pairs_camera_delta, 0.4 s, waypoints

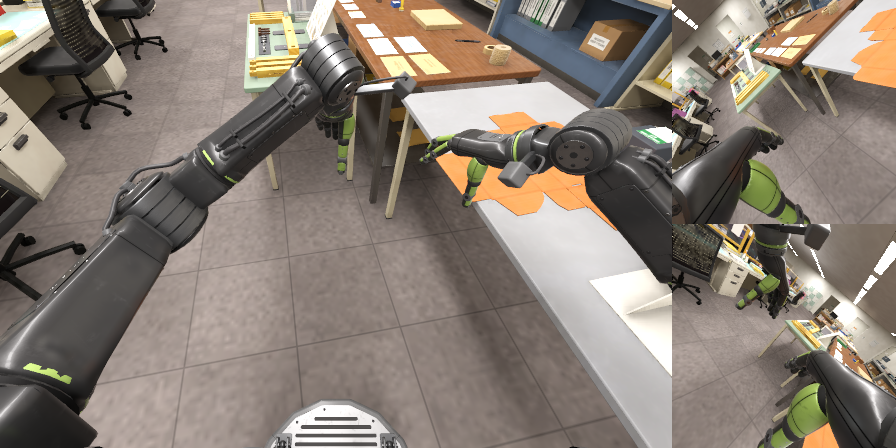R 215 -87 548, -15 46 88, -56 -77 31, 96, tips 15 -12 123, 21 106 124, 4 106 125, -13 107 122, -28 104 102. L 10 -153 581, 0 64 77, 0 77 -64, 96, tips 15 12 123, 21 -106 124, 4 -106 125, -13 -107 122, -28 -104 102. Base. Head 0 50. Camera 1364, 0 -64 -77

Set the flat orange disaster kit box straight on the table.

R: position x=+1 y=+0 z=+0 rotation rx=+0.0 ry=+0.0 rz=+0.0 | L: position x=+1 y=+0 z=+0 rotation rx=+0.0 ry=+0.0 rz=+0.0 | base forward=+88 left=+11 turn_left=-9.2 | head pan=+0.1 tilt=+0.0
